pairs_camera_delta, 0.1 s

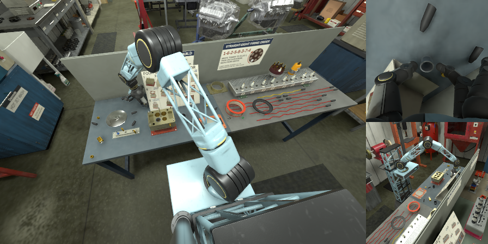R -335 -159 1009, 3 47 88, -78 -54 31, 45, tips 0 -35 176, 30 125 157, 0 33 178, -30 125 157. Base. Camera 1614, 0 -55 -83

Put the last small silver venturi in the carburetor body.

position x=+0 y=+0 z=-1 rotation rx=+0.1 ry=-0.1 rz=+0.0 grip=-4 thumb thumb_x=+0 thumb_y=+3 thumb_z=+0 index index_x=+0 index_y=+0 index_z=+1 middle middle_x=+0 middle_y=-4 middle_z=+0 ring ring_x=+0 ring_y=+0 ring_z=+1
